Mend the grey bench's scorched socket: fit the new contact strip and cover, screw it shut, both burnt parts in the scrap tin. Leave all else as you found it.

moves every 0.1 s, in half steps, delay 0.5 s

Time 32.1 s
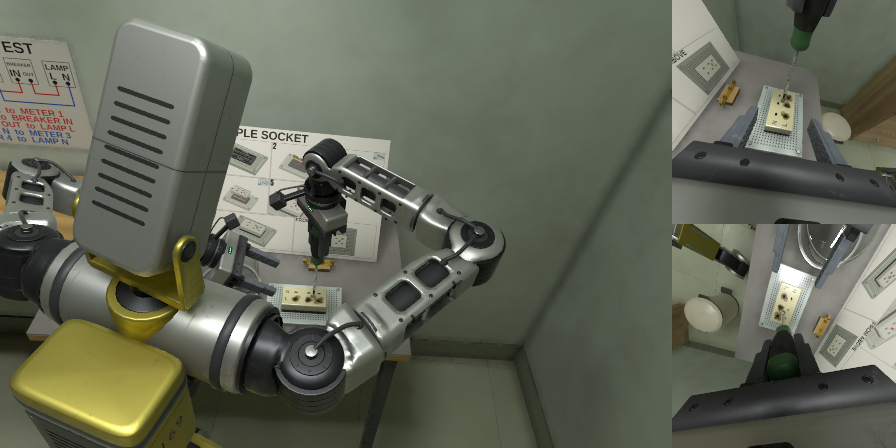C542 R506683431500600501450499586029e562633385 L485707431588547500500500400070e368662442

hold
hold
R500508500
R500516500500492500500
R500512500500450500500e499502502
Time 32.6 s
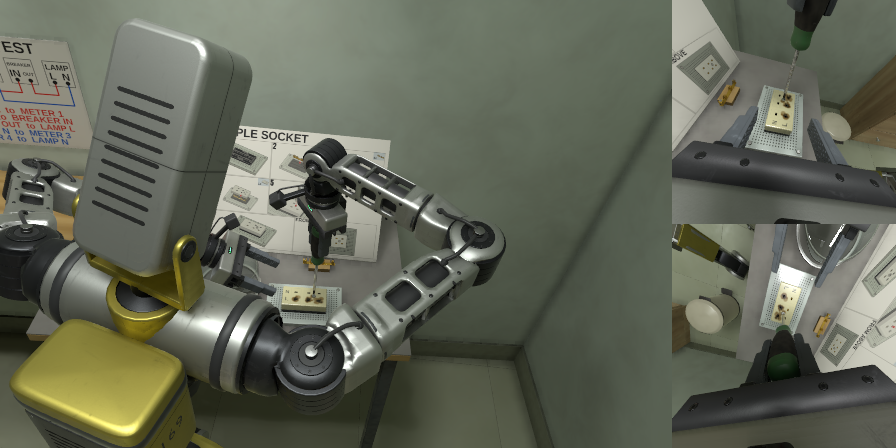C542 R506683431500600501450499587029e562632385 L485707431588547500500500400070e368662442

R499506502500406500500
R499504502500384500500
R499504502500378500500
R500504500500378500500
R500504500500378500500
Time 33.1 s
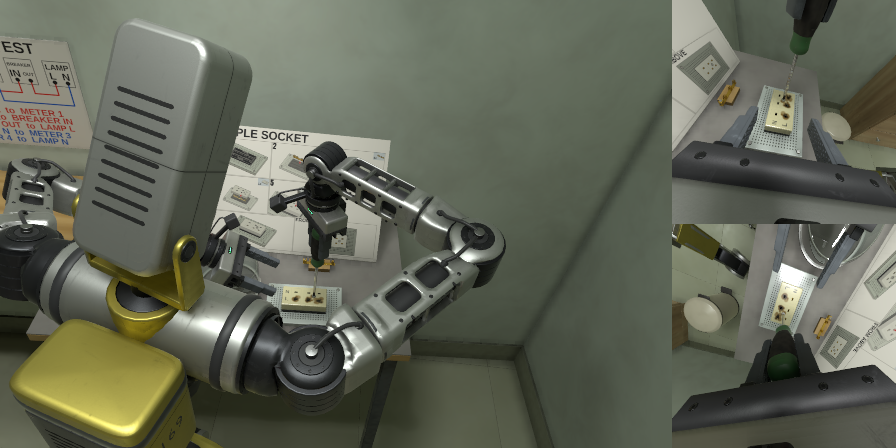C542 R506685431500600501448499586029e562633385 L485707431588547500500500400070e368662442

R498504499500378500500
R498504499500378500500e497504503
R498504499498378499500
R500504500498378499500
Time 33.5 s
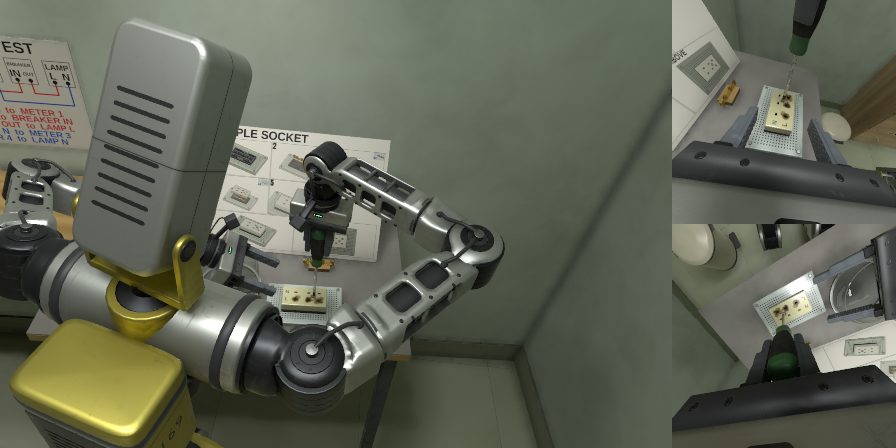C542 R506685431499600501401499514029e562635385 L485707431588547500500500400070e368662442

R501504498500376500500
R501504498500378500500
R501504498500378500500
R501504498500378500500
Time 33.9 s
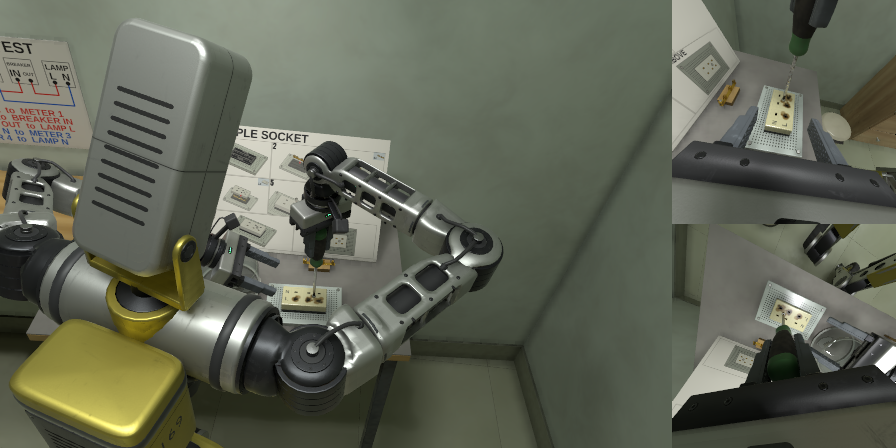C542 R505685431499600500427499432029e562636386 L485707431588547500500500400070e368662442

R501504498501378498500e499502502
R501504498501378498500
R503504500500376500500
R503504500500376500500
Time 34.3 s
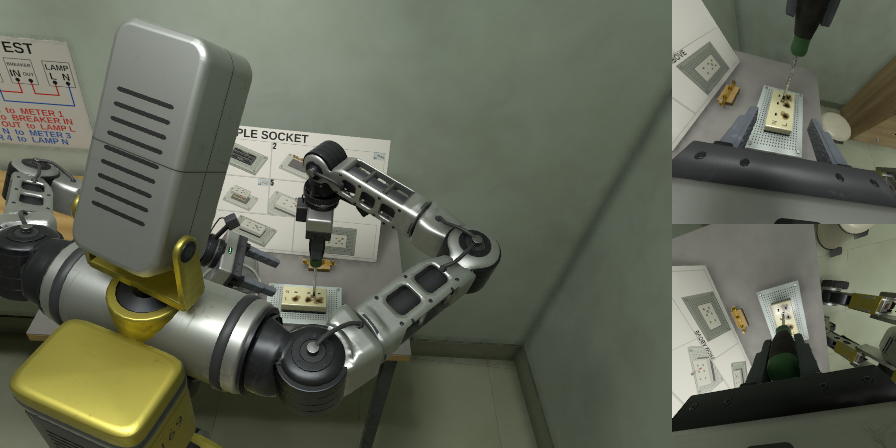C542 R505685431499600499507499400029e562638386 L485707431588547500500500400070e368662442

R503504500501378498500
R503504500501378498500
R502504501500378500500e500502500
R503502503500386500500
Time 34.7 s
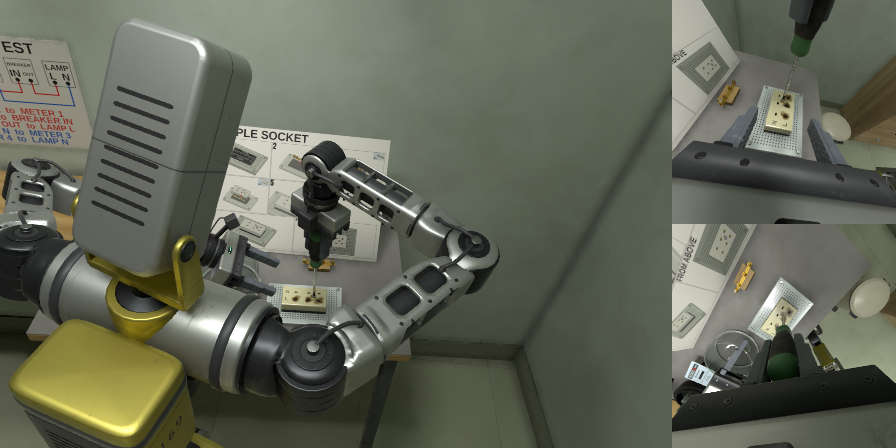C542 R505685431500600499582499443029e561639387 L485707431588547500500500400070e368662442

R502496501500428500500
R500490500500480500500
R500488500501544498500
R500492500500594500500
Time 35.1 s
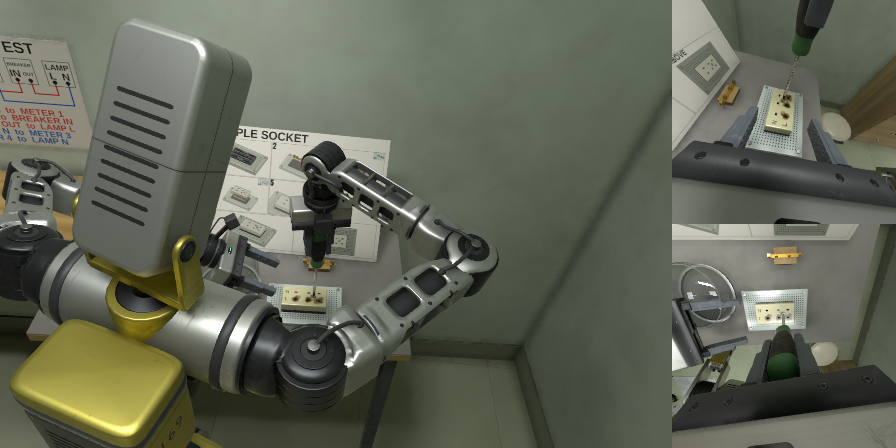C542 R506685430501600500598499518029e561641387 L485707431588547500500500400070e368662442

R498496499500618500500
R497498500500622500500e501490498
R497500500500620500500
R499500502500620500500
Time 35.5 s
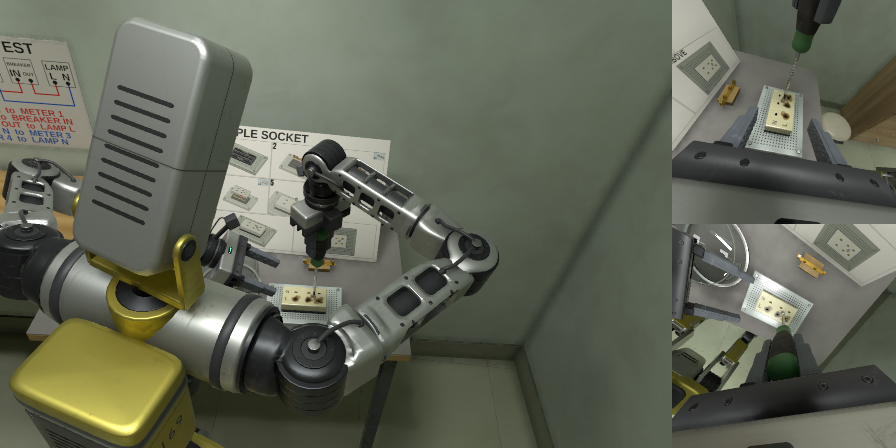C542 R506684431501600500578499562029e561640387 L485707431588547500500500400070e368662442

R500500500500622500500
R499500502500622500500
R499500502500622500500e500486497
R499500502500622500500
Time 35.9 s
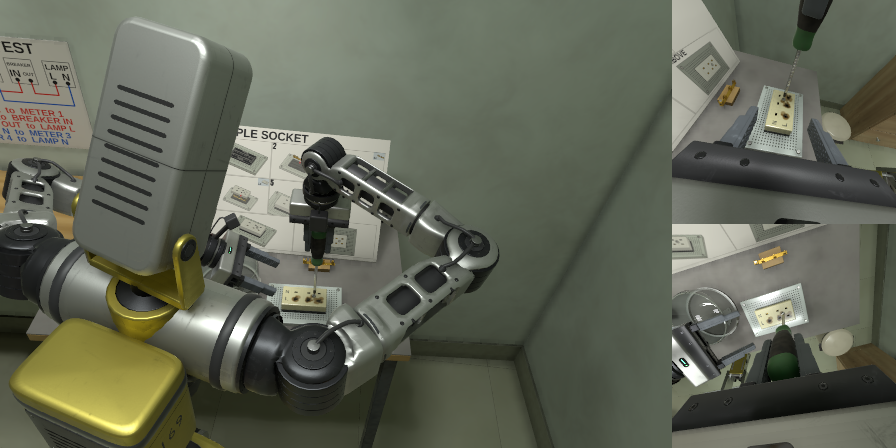C542 R505683431501600499598499482029e561639387 L485707431588547500500500400070e368662442

R502498501502622501500
R502498501502622501500
R500500500500622500500
R499500502498620499500
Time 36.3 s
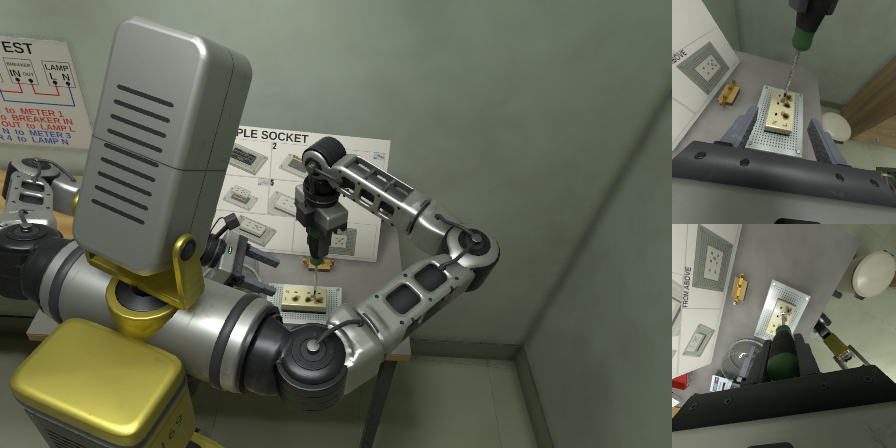C542 R505683431500600499557499418029e561638387 L485707431588547500500500400070e368662442

R500500500500620500500
R502500501500622500500e500484497
R502500501500622500500
R502498501500622500500
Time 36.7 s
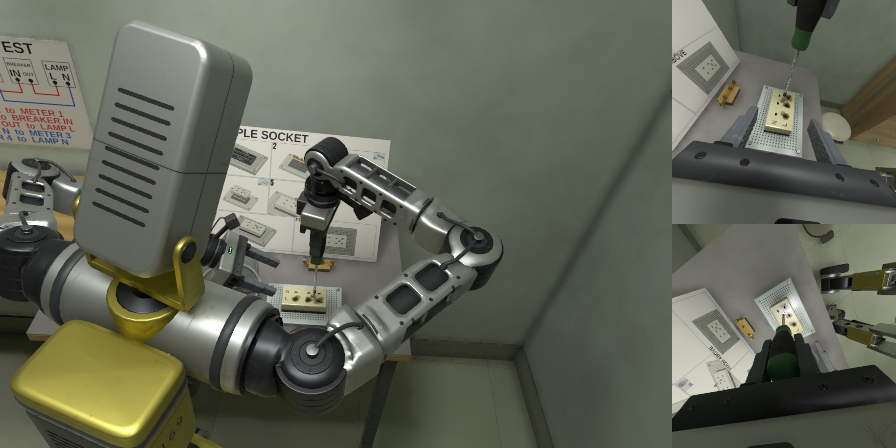C542 R505683431498600500461499408029e562636386 L485707431588547500500500400070e368662442

R501500498500622500500
R501500498500622500500
R501500498500622500500
R503500500500614500500
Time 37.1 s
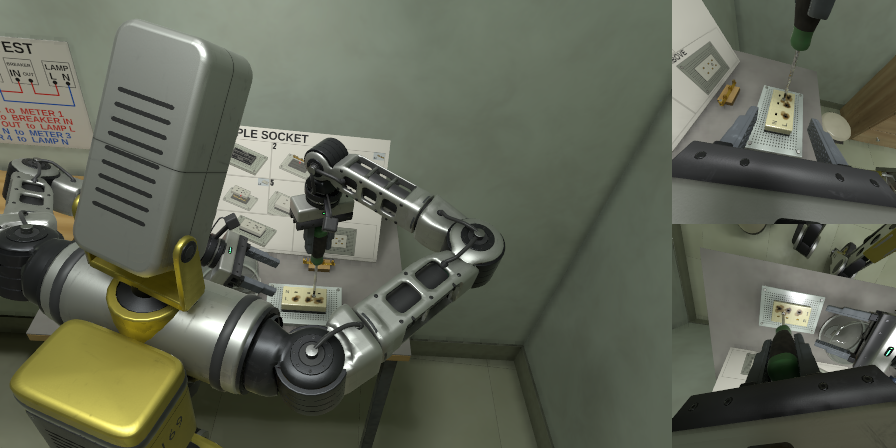C542 R506683431499600500404499472029e562634385 L485707431588547500500500400070e368662442

R501498498500572500500
R500498500
R500500500498504499500
hold
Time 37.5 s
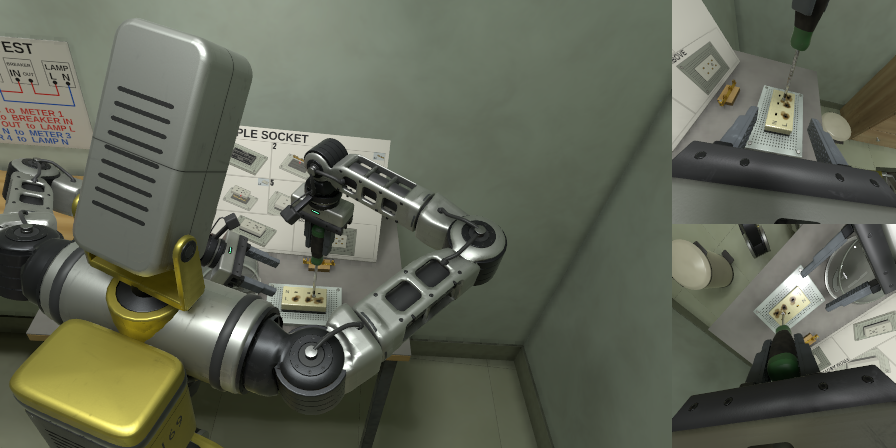C542 R506683431499600501412499548029e562632385 L485707431588547500500500400070e368662442

R500500500500500500500
hold
R499500502
hold
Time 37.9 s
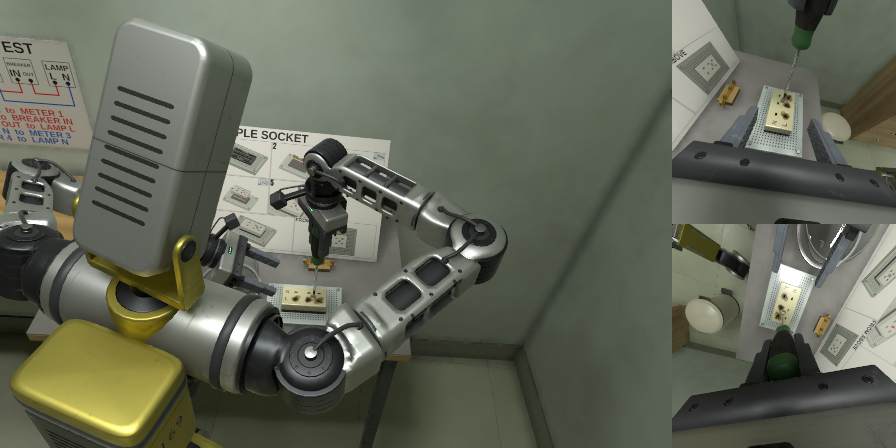C542 R506683431500600501450499587029e562631385 L485707431588547500500500400070e368662442

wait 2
R498508499
R498514499500492500500
R499512502500452500500e499500502
R499504502500406500500
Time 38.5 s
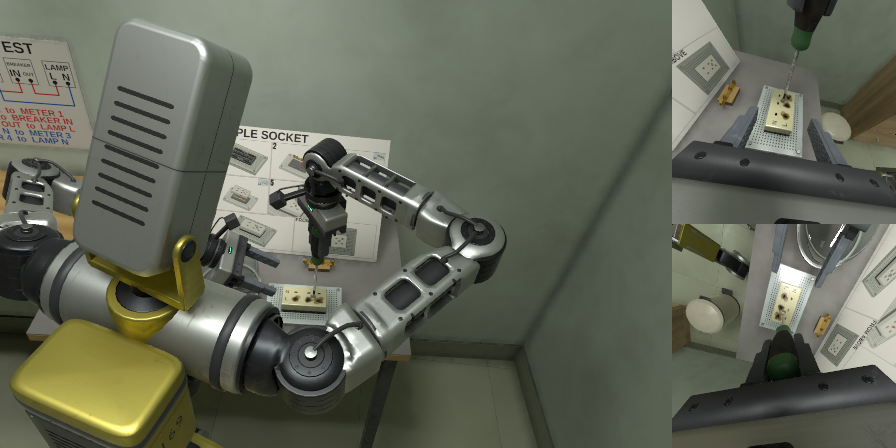C542 R506683431500600501450499587029e561631385 L485707431588547500500500400070e368662442

R499504502500382500500
R499504502499378502500
R499504502499378502500
R498504499502378501500
R498504499502376501500
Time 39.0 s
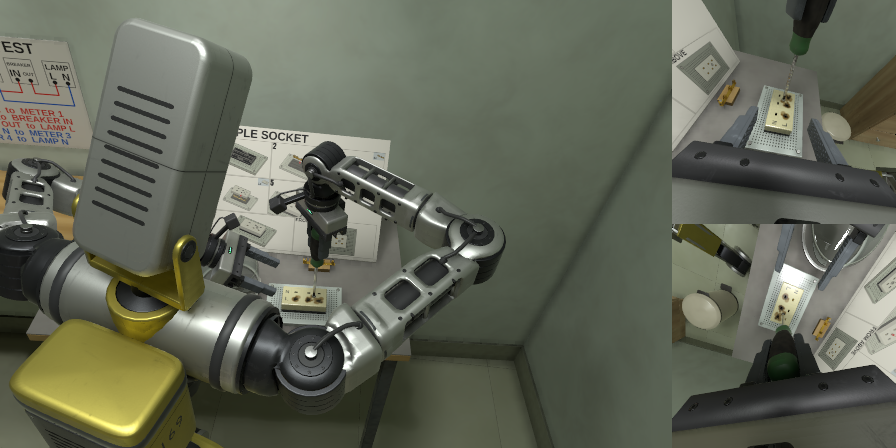C542 R506685431500600501438499579029e561631385 L485707431588547500500500400070e368662442

R498504499500376500500
R500504500500378500500e497504503
R500504500499378502500
R500504500500378500500
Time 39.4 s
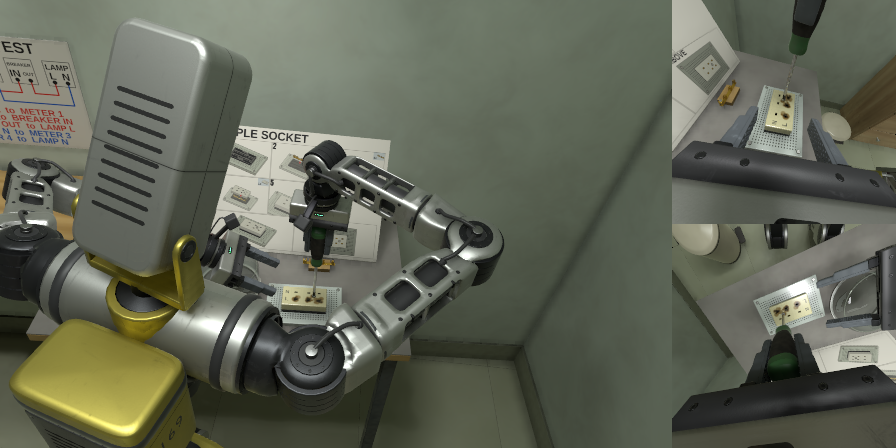C542 R505685432500600500400500504029e561633386 L485707431588547500500500400070e368662442

R498504499500376500500
R501504498500376500500
R501504498500378500500
R501504498500378500500
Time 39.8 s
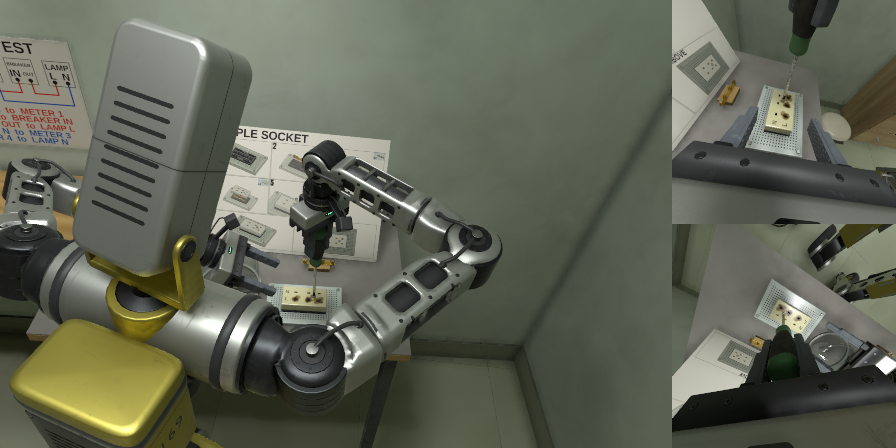C542 R505685431499600500435499424029e561635386 L485707431588547500500500400070e368662442

R501504498500376500500e500502500
R503504500500376500500
R503504500500378500500
R503504500500378500500
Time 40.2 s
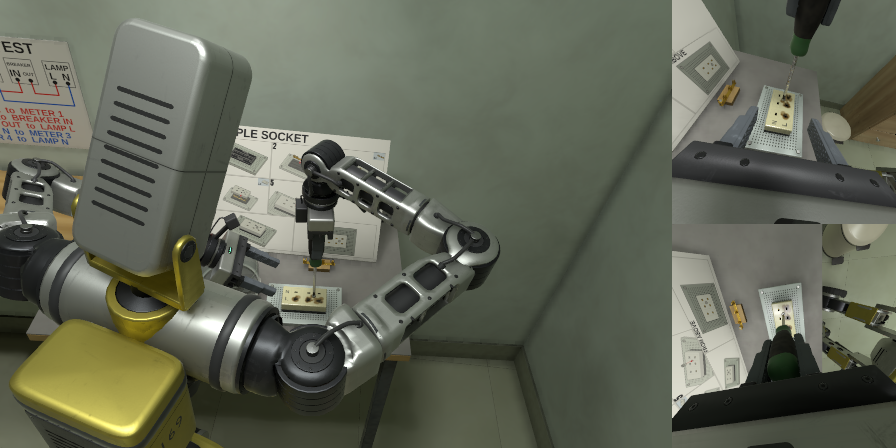C542 R505685431500600499518499402029e561637387 L485707431588547500500500400070e368662442

R502504501500378500500
R502504501500378500500
R502502501500386500500e501502498
R502496501502426501500
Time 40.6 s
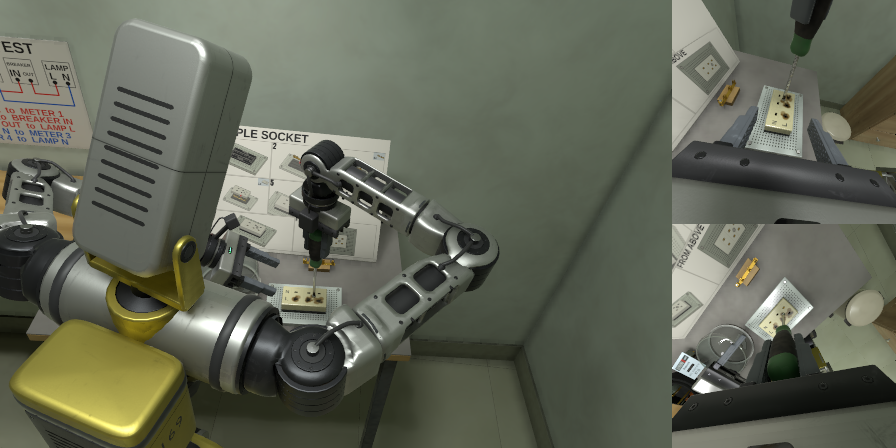C542 R505685431501600499582499443029e561638387 L485707431588547500500500400070e368662442

R502490501502480501500
R500488500502544501500
R498492499500594500500
R498496499500616500500
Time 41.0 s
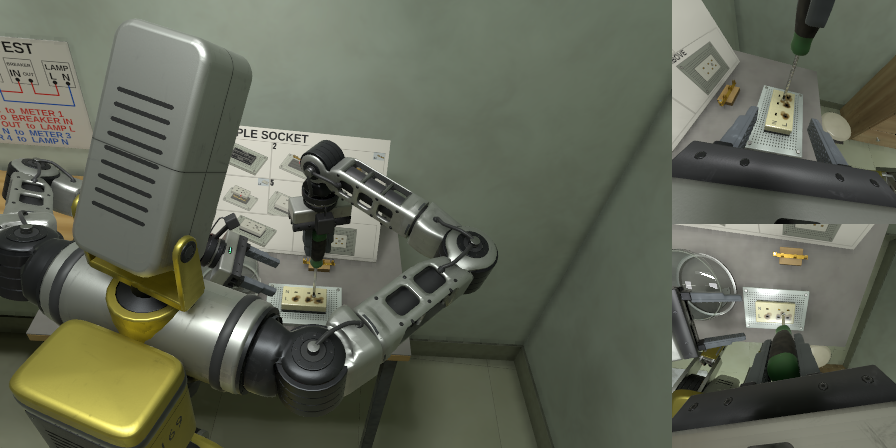C542 R505685431502600499592499539029e561640387 L485707431588547500500500400070e368662442

R497498500500620500500
R499500502500622500500e501490498
R499500502500622500500
R500500500500622500500
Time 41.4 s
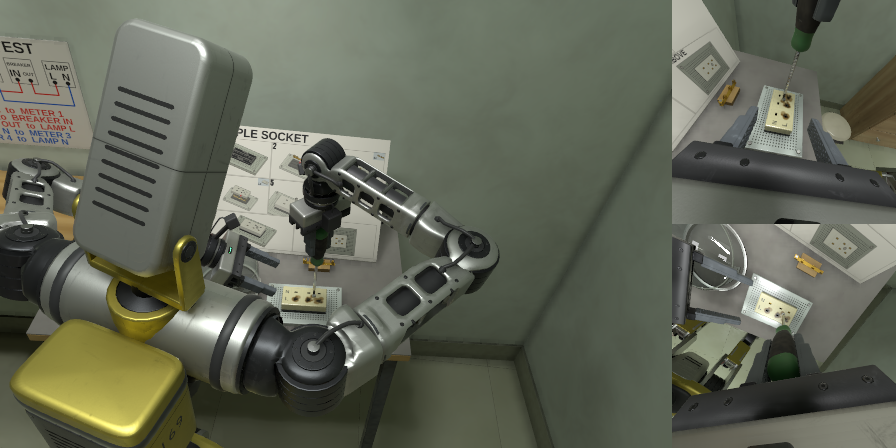C542 R506683431501600500584499555029e561639387 L485707431588547500500500400070e368662442

R497500500500622500500
R499500502500622500500e500486497
R499500502502620501500
R502498501502620501500
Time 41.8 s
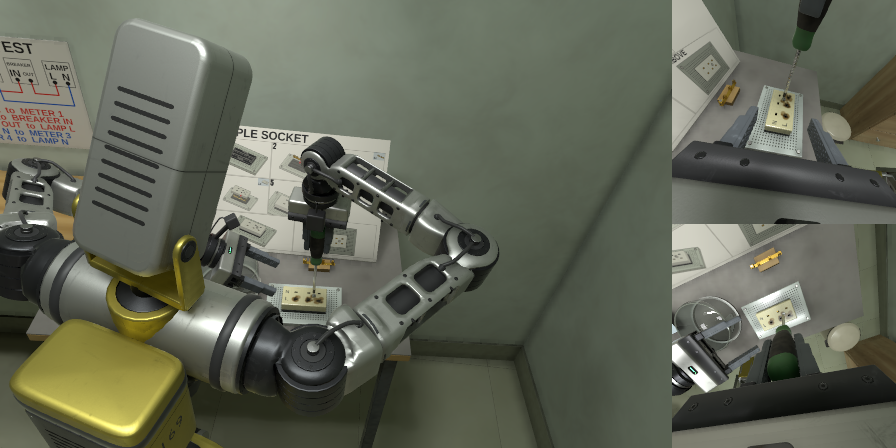C542 R505683431501600499596499471029e561638387 L485707431588547500500500400070e368662442

R502498501500622500500
R502500501500622500500
R499500502500622500500
R500500500500622500500e501486496
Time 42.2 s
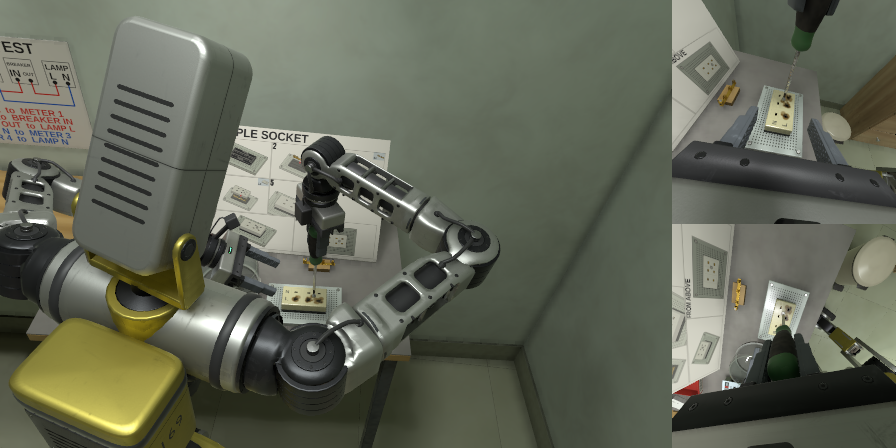C542 R505683431500600499537499407029e561636387 L485707431588547500500500400070e368662442

R502500501500622500500
R503500500500622500500
R503500500500620500500
R501500498500620500500
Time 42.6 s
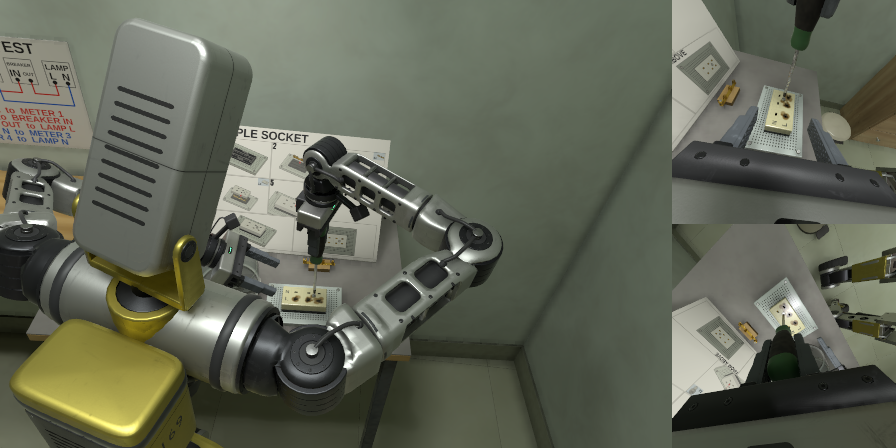C542 R505683431499600500451499413029e561634386 L485707431588547500500500400070e368662442

R500498500500622500500e497480497
R500498500500622500500
R500500500500614500500
R501500498500572500500
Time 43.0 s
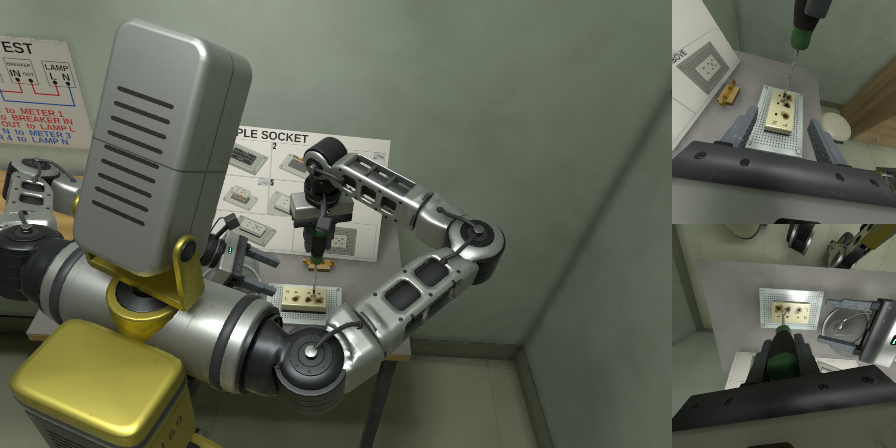C542 R505683432499600500404499473029e561632385 L485707431588547500500500400070e368662442

R500500500500528500500
hold
R500500500
hold
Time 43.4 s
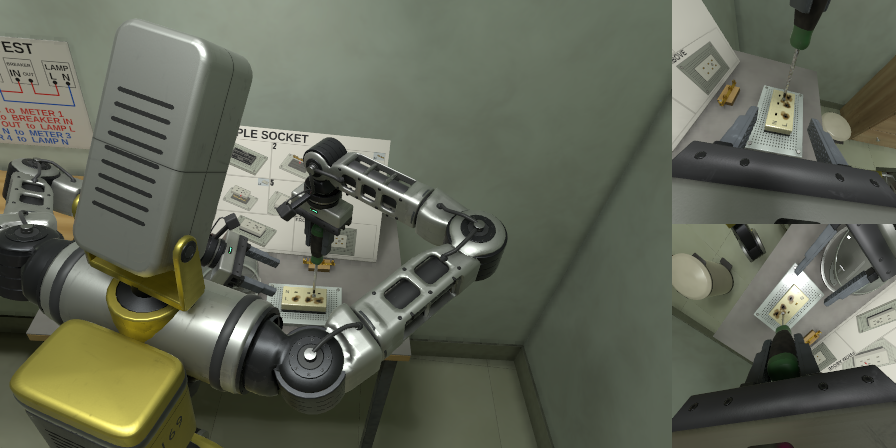C542 R506683431500600501425499566029e561629385 L485707431588547500500500400070e368662442

R500508500
R500514500500492500500
R500512500500450500500
R499506502500406500500
